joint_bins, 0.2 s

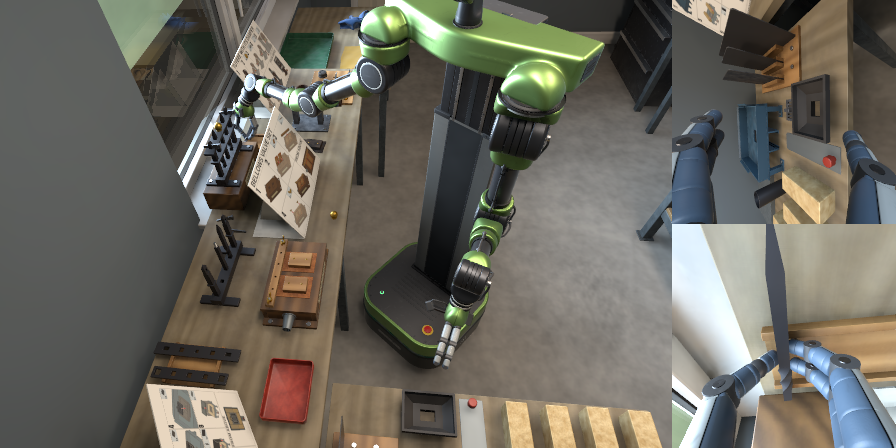R joints 84 47 39 38 -63 140, 236 -872 26, 21 18 -96, -65 76 0, 7, tips 0 -13 145, 12 11 147, -12 13 147. L joints 21 -15 131 4 -100 3, 469 358 94, 78 28 -56, -50 -27 -83, 126, tips 0 75 145, 12 -74 147, -12 -74 147. Torso joints 591. Base. Camera 942 551 1214, -40 -50 -77, -73 68 -6

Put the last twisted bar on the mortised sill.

128 126 139 125 121 134 0 128 134 122 128 122 124 128 122 124 128 128 128 128 128 128 255 128 128 128 128 128 128 128 128 128 128 128 128 128
